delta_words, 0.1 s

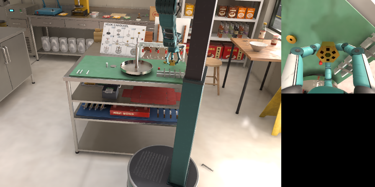R 287 683 1764, 0 100 0, -4 0 -100, 49, tips 0 -33 152, 28 16 152, -30 17 152. Base. Camera 1558, 2 49 87, 100 -4 0

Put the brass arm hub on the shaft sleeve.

R up 27 close 15t500527489i470482483m533483483 B500500500
